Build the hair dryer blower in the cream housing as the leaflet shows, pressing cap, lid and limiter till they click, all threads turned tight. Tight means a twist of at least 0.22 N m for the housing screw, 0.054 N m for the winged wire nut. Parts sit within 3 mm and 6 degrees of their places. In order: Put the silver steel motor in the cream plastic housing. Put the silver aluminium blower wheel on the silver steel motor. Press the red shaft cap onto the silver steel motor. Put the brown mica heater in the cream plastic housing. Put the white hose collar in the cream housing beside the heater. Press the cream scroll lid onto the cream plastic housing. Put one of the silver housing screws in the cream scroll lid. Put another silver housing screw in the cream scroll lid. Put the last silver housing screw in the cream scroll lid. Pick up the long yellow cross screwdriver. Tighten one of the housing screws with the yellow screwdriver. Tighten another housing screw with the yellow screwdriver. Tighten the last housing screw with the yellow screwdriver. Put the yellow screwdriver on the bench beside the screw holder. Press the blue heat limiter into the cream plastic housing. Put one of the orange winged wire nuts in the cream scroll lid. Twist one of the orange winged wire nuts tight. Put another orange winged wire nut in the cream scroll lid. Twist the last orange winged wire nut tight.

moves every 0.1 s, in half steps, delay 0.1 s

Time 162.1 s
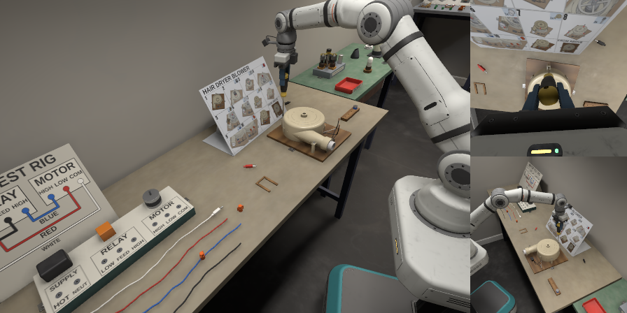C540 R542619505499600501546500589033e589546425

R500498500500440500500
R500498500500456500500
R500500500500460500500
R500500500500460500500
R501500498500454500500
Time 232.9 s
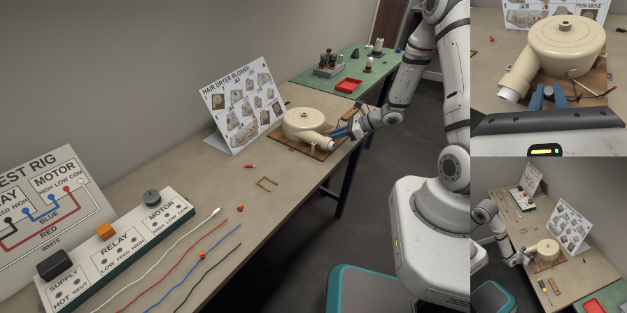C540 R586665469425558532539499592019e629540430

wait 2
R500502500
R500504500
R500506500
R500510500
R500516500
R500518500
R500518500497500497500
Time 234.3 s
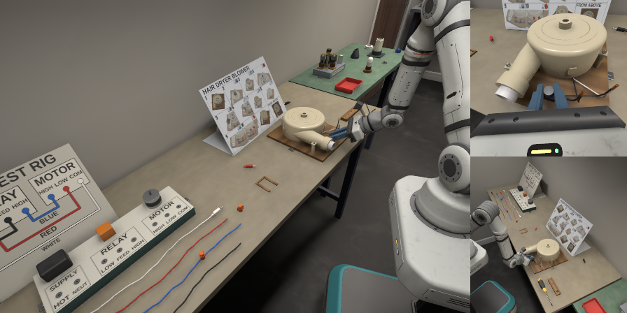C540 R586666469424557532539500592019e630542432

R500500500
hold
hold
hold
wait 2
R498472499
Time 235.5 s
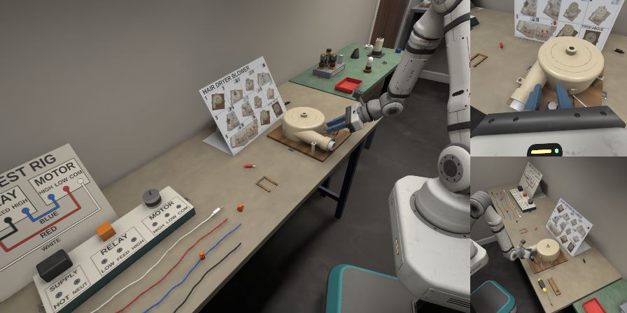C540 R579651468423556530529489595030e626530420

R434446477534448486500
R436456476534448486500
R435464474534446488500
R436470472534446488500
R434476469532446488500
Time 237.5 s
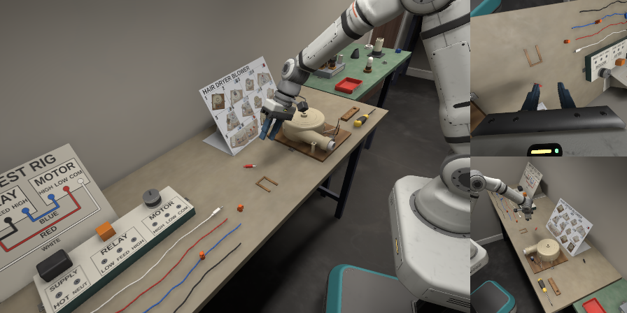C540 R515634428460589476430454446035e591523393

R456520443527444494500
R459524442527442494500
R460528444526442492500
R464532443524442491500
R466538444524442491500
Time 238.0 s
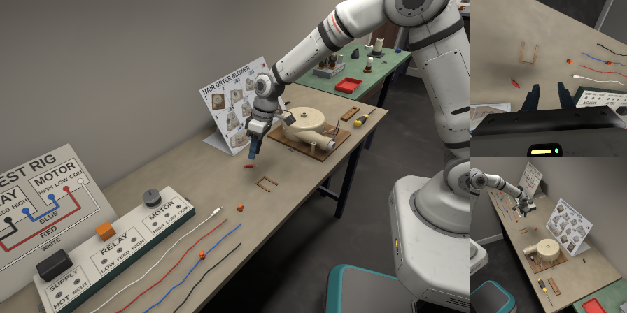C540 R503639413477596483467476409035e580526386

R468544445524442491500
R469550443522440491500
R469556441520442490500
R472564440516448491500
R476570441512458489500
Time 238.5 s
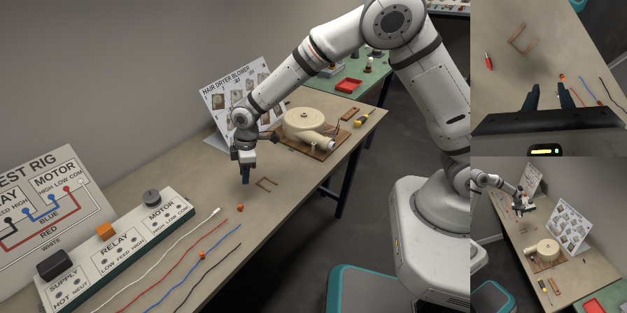C540 R494652398492600495518497402035e566533378

R481566456507474492500
R490554473502488494500
R497530490499496497500
R499510497
hold
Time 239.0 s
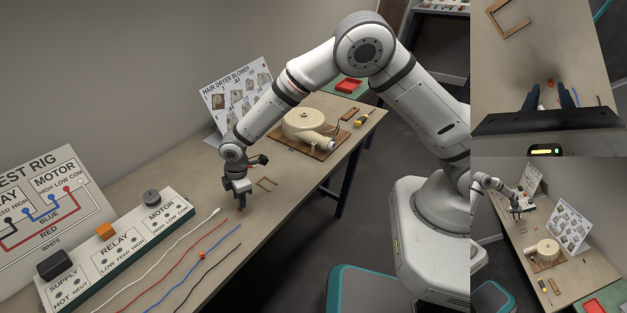C540 R490666389499600500539500408035e555542374

hold
R501516496
R503534492
R501538492501498498500
R499526497
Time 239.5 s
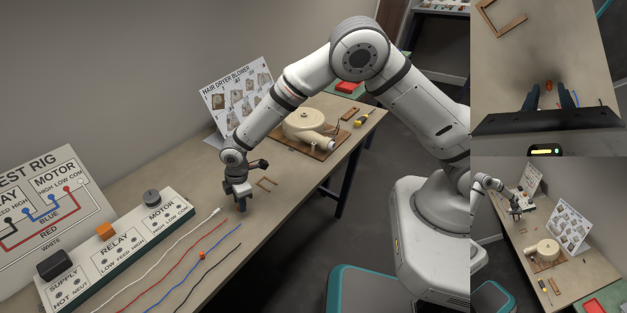C540 R490671388500600500539500408035e554544374

R500512500500500500500
hold
hold
R500500500500500500465
hold
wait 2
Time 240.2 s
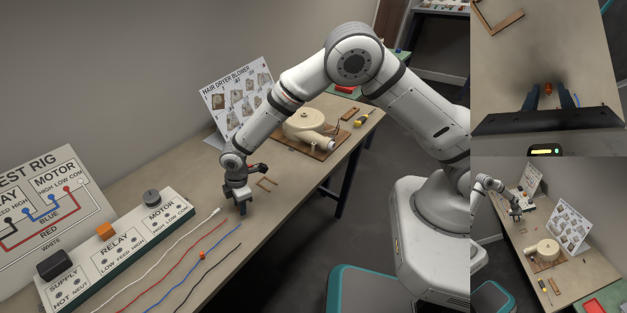C540 R490674388500600500539500408035e552546374

hold
hold
hold
hold
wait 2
R502480501
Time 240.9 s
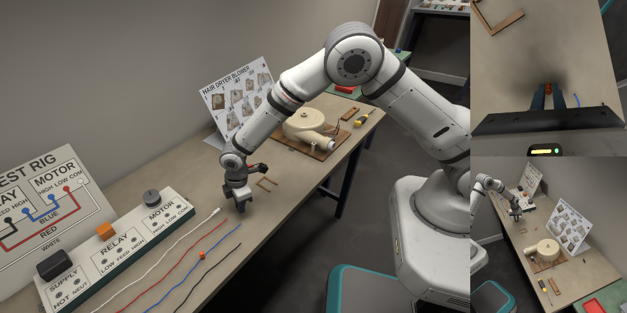C540 R490674388500600500539500408014e552546374

R505458504
R518432515
R531420527
R549422542500502500500
R564438554
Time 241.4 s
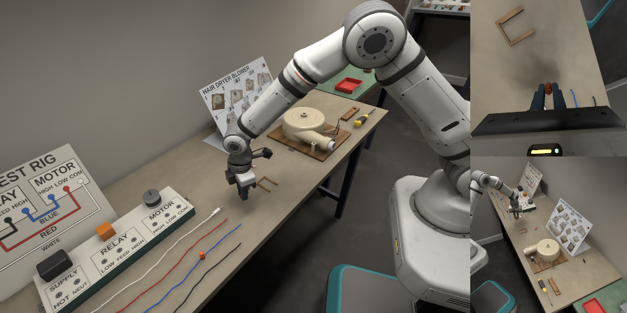C540 R495659391499600500539500408014e559538374

R576458562500504500500
R581472568
R582482570501504498500
R582488570
R582492570501504498500
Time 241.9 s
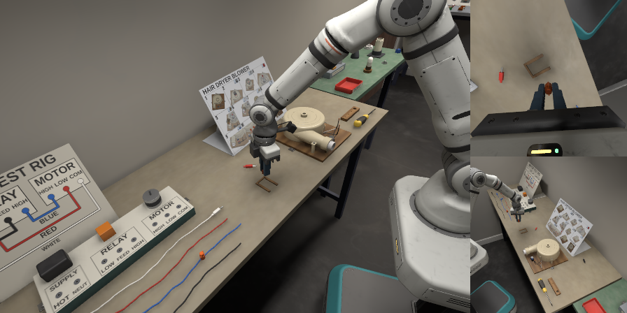C540 R515650408499600500536500407014e575527380

R582494570
R582494570500504500500
R582494570500504500500
R584492571501504498500
R584492571501504498500
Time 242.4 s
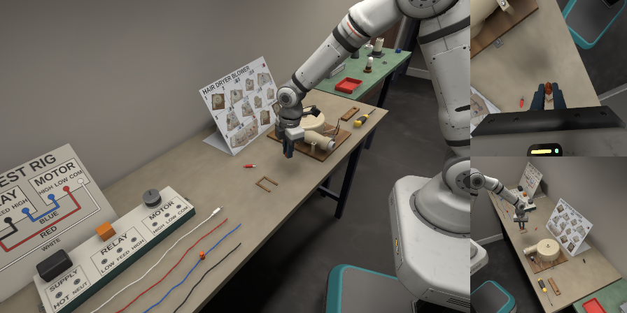C540 R536649427499600499533500406014e587523388

R582492570
R582494570500504500500
R582494570
R582494570501504498500
R582492570
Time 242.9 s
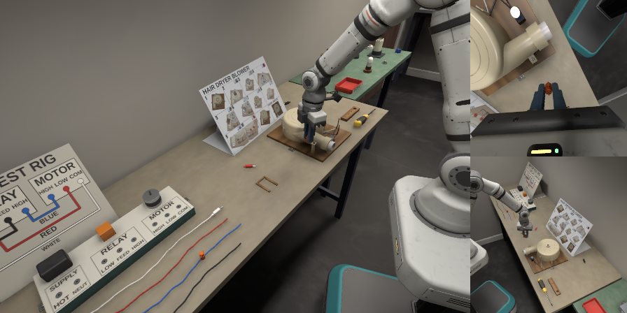C540 R558647445499600499530499405014e597521394

R582492570501504498500
R584494571
R584494571502504501500
R581498572502504501500
R580502569501504498500
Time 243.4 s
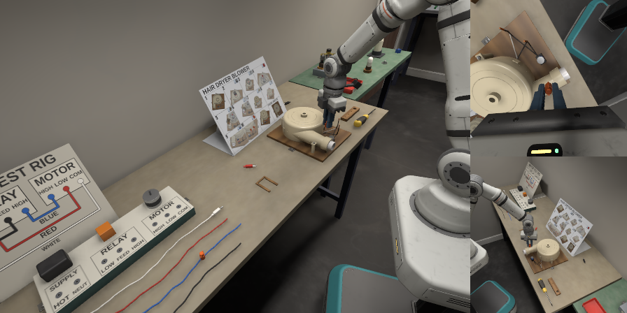C540 R580645463499600499527500404014e607522402

R575510566
R567518559
R547528541
R528534524
R509524510
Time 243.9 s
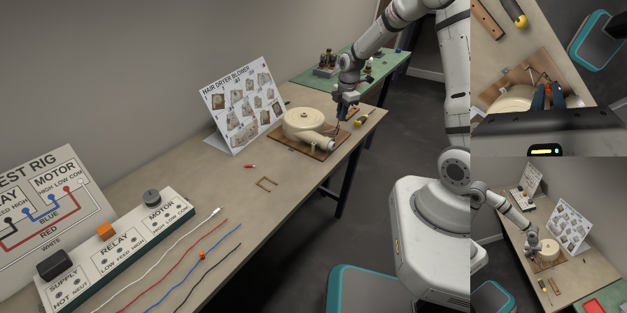C540 R597650477500600499526499403014e613526412

hold
hold
hold
R500500500
R498504499
R496508501
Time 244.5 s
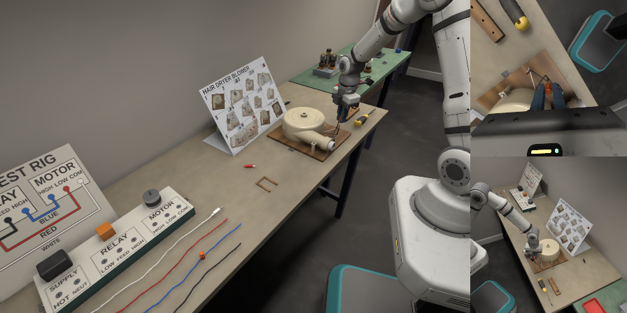C540 R597652478500600500526500403014e613528414

R496510501
R497510501
R500512500
R500512500
R500512500
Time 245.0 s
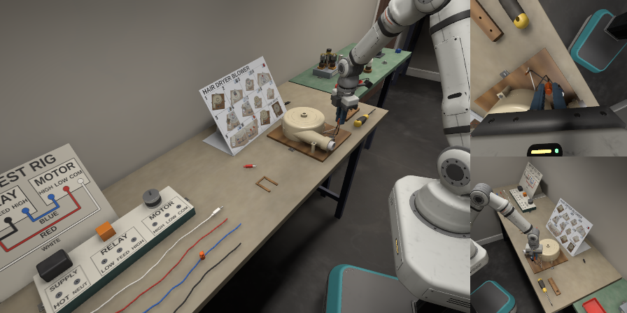C540 R596655478500600500526500403014e613529416

R500512500
R501512498
R500508500
R500500500
hold
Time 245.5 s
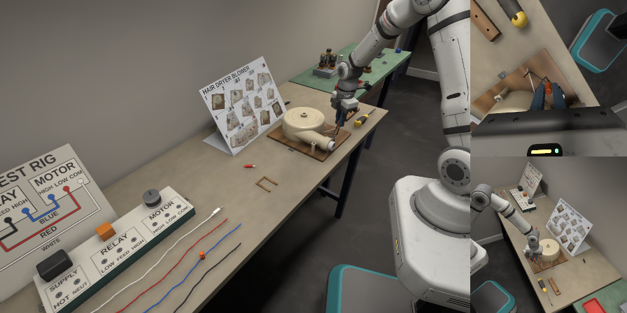C540 R597657478500600500526500403014e612530417

hold
hold
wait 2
R500500500500550500500
R499500502502600501500
R499500502500622500500
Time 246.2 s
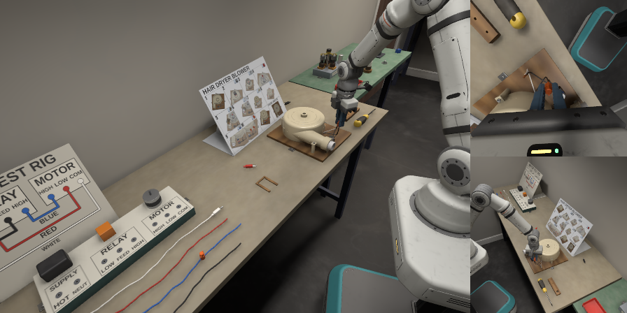C540 R597657478500600500513500401014e612530417

R499500502500622500500
R501500503500622500500
R501500503500624500500
R501500503501624498500
R501500503501624498500
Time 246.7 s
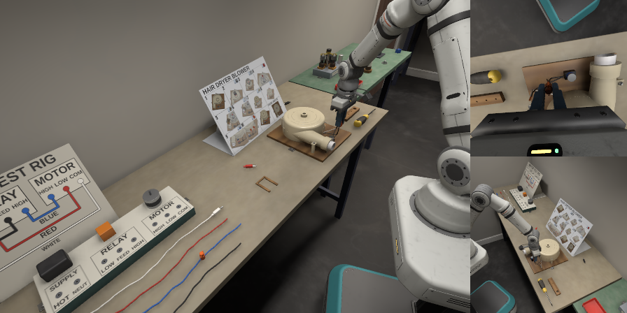C540 R597657478499600500418499443014e613530417

R502500501500622500500
R502500501500624500500
R502500501501624498500
R502500501501624498500
R502500501501622498500
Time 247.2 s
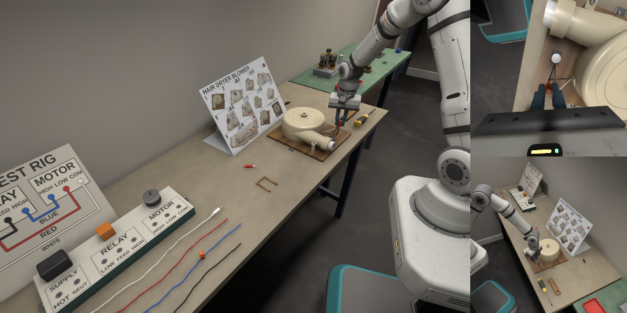C540 R597657478499600500413499549014e613530417

R502500501500622500500
R502500501500624500500
R503500499501624498500
R503500499501624498500
R503500499501624498500
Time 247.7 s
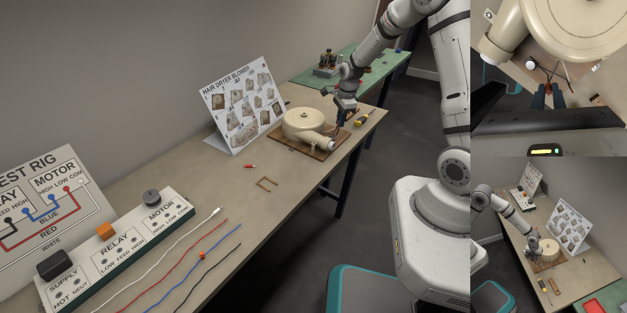C540 R597657478499600500505500600014e613530417

R503500499500624500500
R501500498501614498515
R503500499499574497500
hold
R500500500500506500500
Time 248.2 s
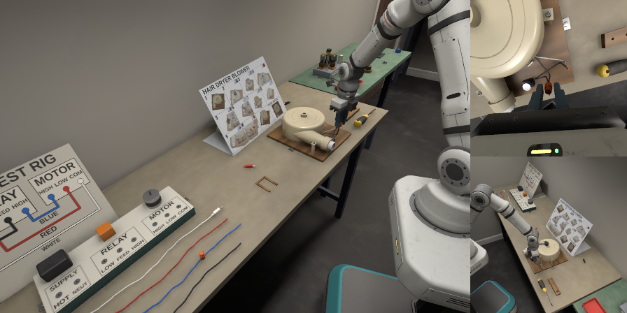C540 R597657478500600500586500552025e613530417

R498500499500492500500
R500500500500454500500
R501500503500414500500
R501500503500392500500
R500498500499388502500
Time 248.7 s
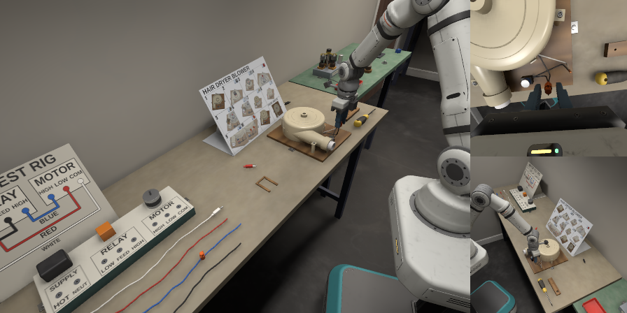C540 R597657478500600500568500574029e613530417

R500498500499386502500
R499500502499386502500
R499500502500388500500
R499500502500388500500
R500500500500388500500
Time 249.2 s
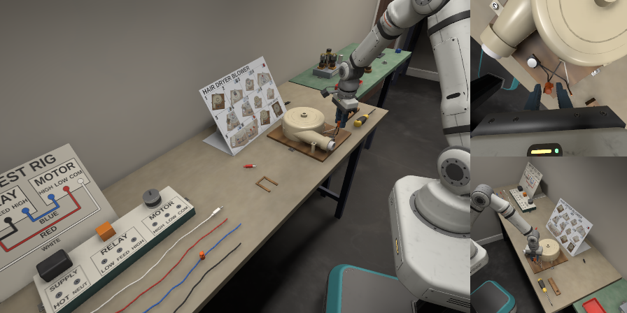C540 R597657478500600500473500596029e613530417

R500500500499388502500
R498500499499386502500
R497500501500386500500
R500500500500388500500
R500500500500388500500
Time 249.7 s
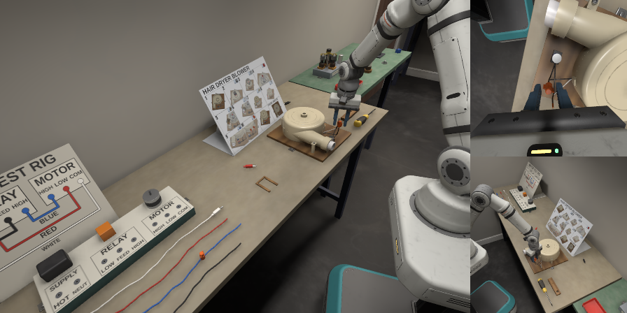C540 R597657478499600500404499528029e613530417

R500498500499388502500
R498498499500388500500
R498500499500388500500
R499500497500394500471
R500500500500432500500
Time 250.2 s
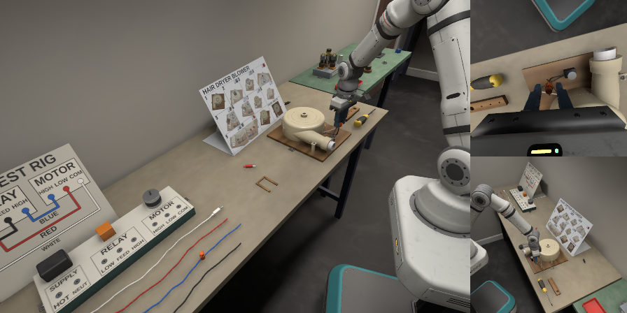C540 R597657478500600500425500433029e613530417

R500500500500474500500
R500500500500496500500
hold
hold
hold
